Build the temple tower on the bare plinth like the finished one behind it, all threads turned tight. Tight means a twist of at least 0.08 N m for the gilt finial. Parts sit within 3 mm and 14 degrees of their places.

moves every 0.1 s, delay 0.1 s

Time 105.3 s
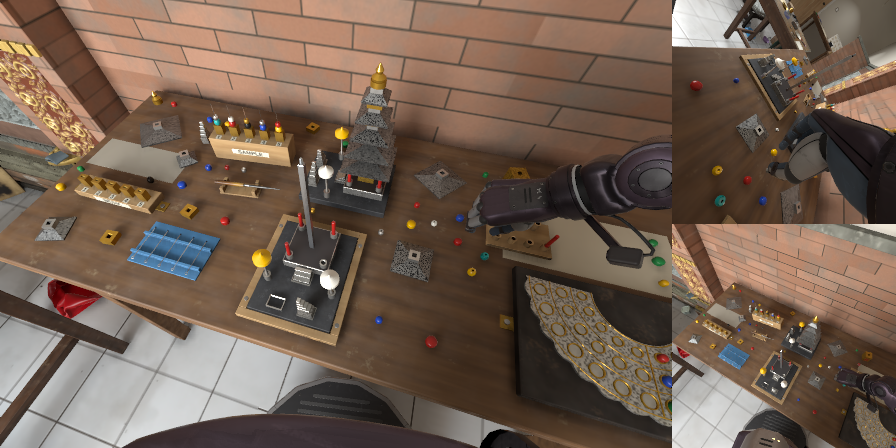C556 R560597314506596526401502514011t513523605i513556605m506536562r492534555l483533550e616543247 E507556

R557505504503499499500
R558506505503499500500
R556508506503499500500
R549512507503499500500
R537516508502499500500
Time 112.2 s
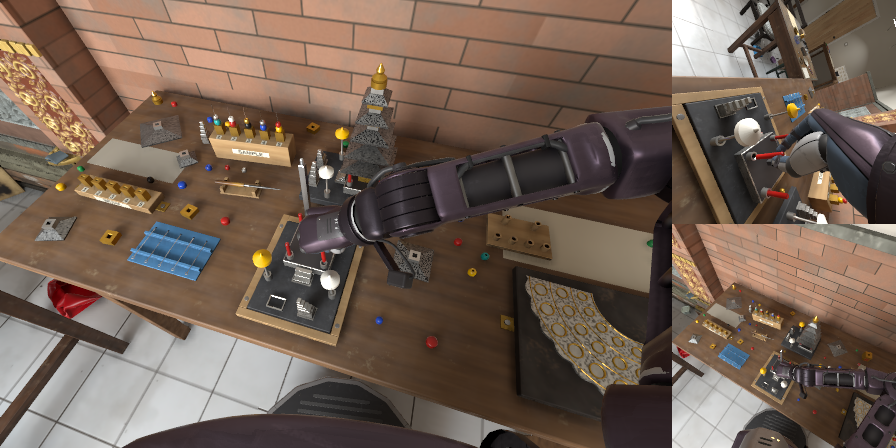C556 R495605310498594534400500494000t512532604i513548605m506537560r492534553l482533548e582542298 E507556

R500507500
hold
hold
R499500499
hold
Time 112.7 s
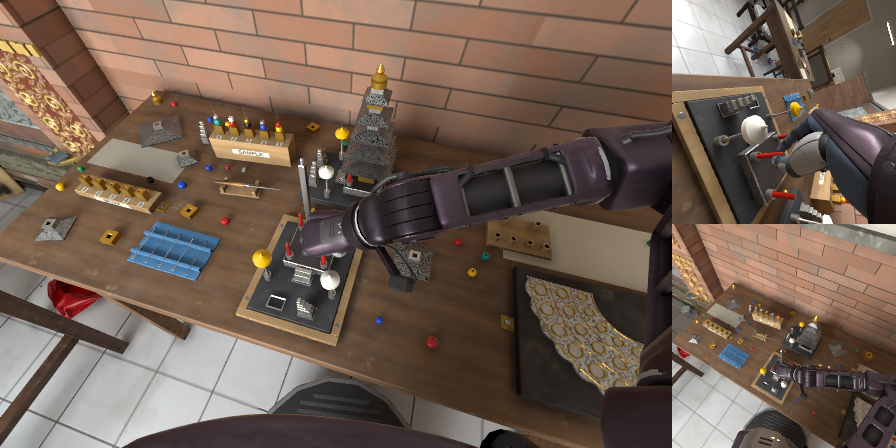C556 R495608311495594534400497494000t513532604i513548605m506537559r491534552l482534547e583546297 E507556

hold
hold
R499502499
R499504499
R499506500
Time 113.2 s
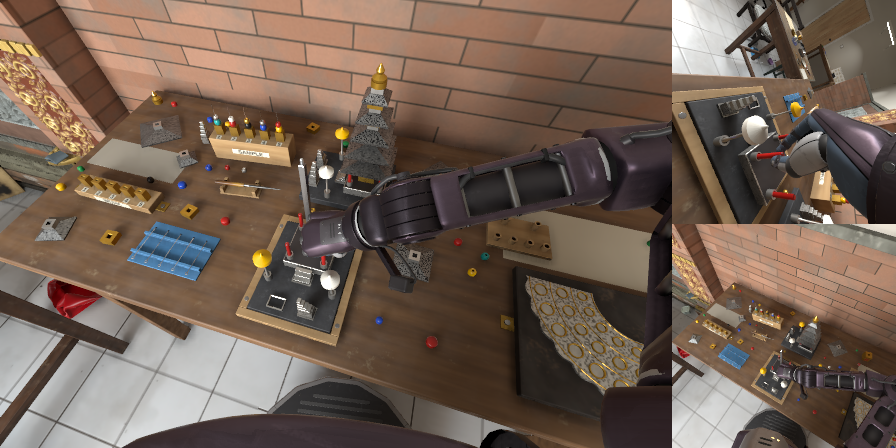C556 R495608310495594534400497494000t513531604i513548605m506537559r491534552l482534547e583546297 E507556

R499505500
hold
R499501499t500502499i500498499
Rt500501500i500499500
Rt500499500i500501500
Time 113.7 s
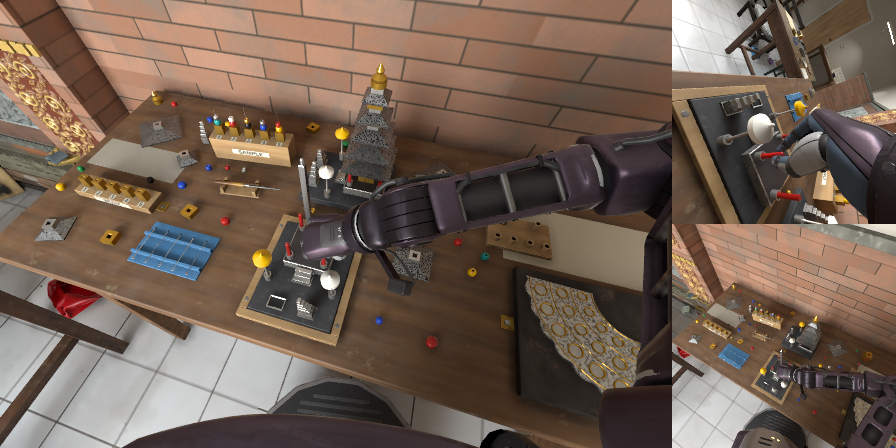C556 R495610310495594534400497494000t513531604i513548605m506537559r491534552l482534547e583548297 E507556

Rt500497500i499503500
Rt500495500i499505500
Rt500492500i499507500m500500502r500500501l500500501
Rt500494500r500500502
Ri500503500l500499502
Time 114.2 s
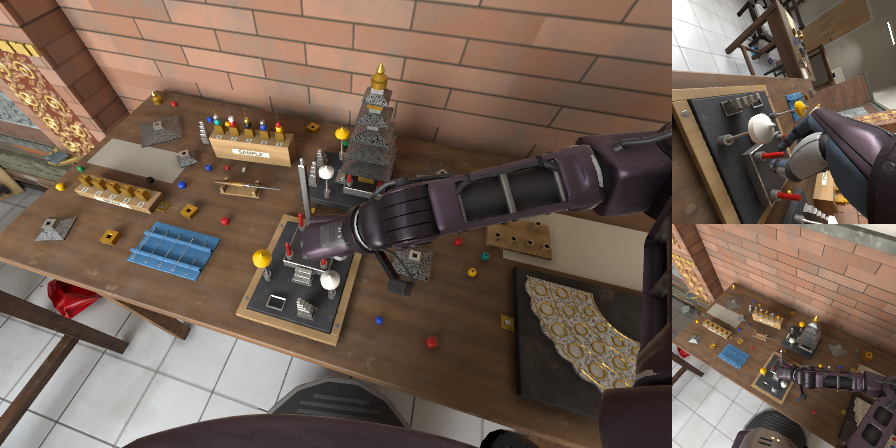C556 R495610310495594534400497494009t512524604i513555605m506537560r491534553l482533548e583548297 E507556

Rm500500502l500500501
Rr500500501l500500501
R499499499
R499493497
R500486495t500494500i500506500
R503479492499502501500t500486500i500514500
R507478493497505501500
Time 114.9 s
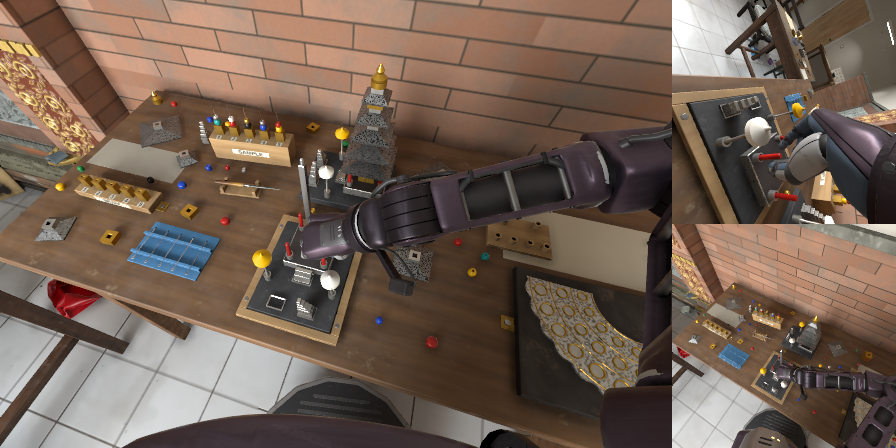C556 R495607309495594534400497494012t512522604i513557605m506537562r491534555l482533550e584546297 E507556

R515480497495509502500
R524485504493513502500r500499501
R532490512492516503500
R537495517492517503500
R540498521492518503500
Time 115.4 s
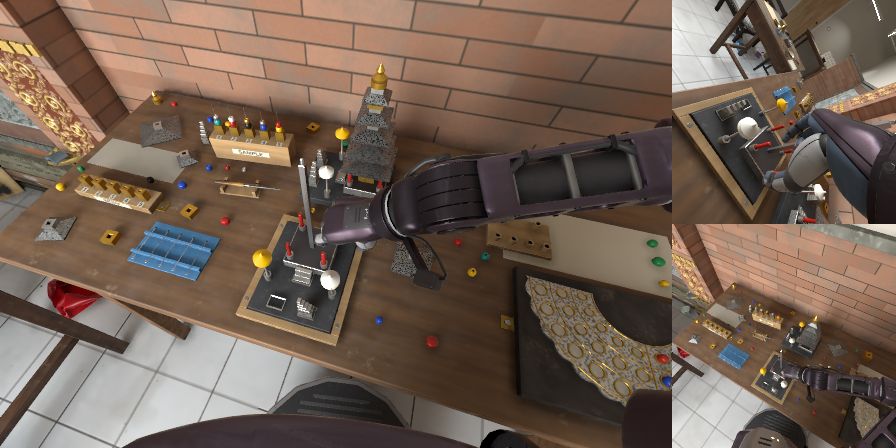C556 R504599310496597526401493511032t512509604i513569605m506537562r491534556l482533550e593541289 E507556

R541499523492518503500
R542500525492518503500e519496474
R543501525493518503500
R544501526493518503500
R545501526493518503500
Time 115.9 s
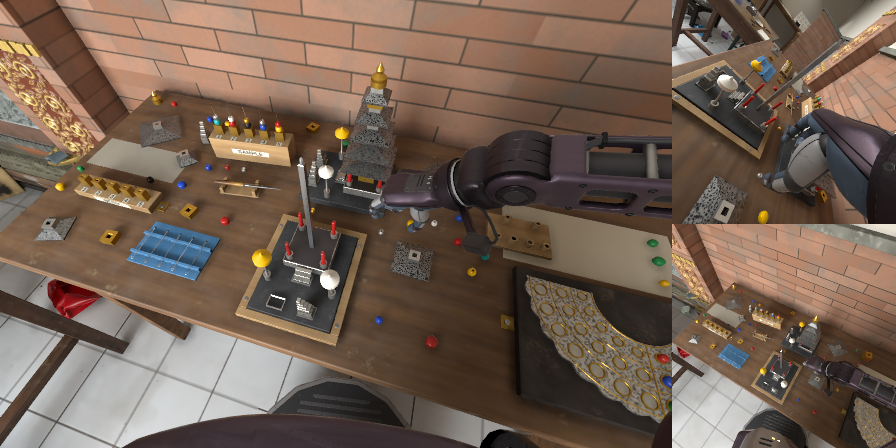C556 R528598322496599512411491545032t512509604i513570605m506537562r491533556l482533550e606540273 E507556

R546501526493518504500
R546501526494518504500
R547501526494519504500
R547501526495519505500
R547502525495518505500e504503492
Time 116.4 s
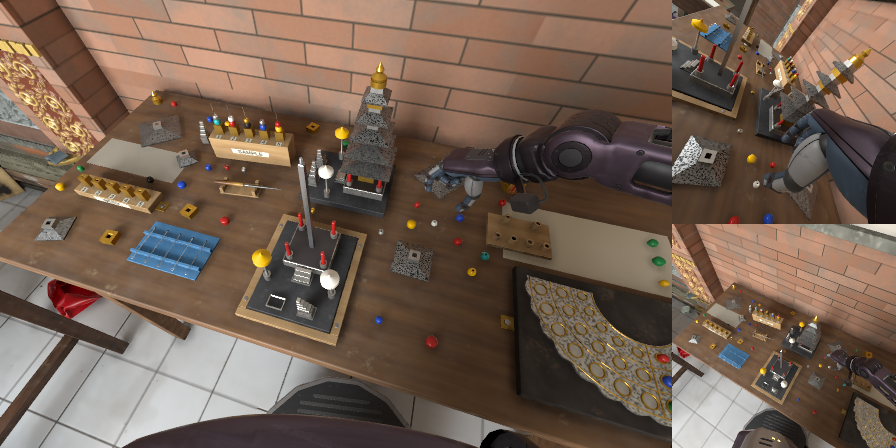C556 R549599334492600503428492569032t512509604i513570605m506537562r491533556l482533550e610542266 E507556

R547502525495518505500
R547501525495518506500
R548502524495518506500
R549502524495518506500
R547503523496518506500
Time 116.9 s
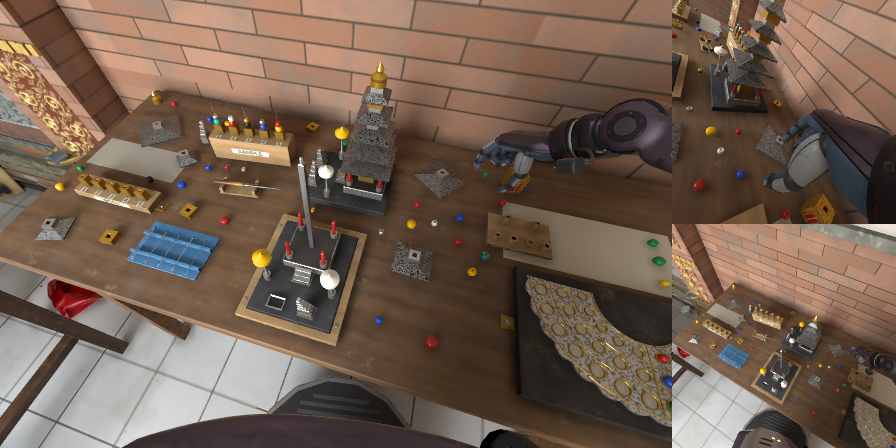C556 R573600346481598498454493588032t512509604i513570605m506537562r491533556l482533550e611545265 E507556

R545503523496518507500
R544503522497518507500e492506513
R542505521497519507500
R538507519497518507500
R529511515497516507500
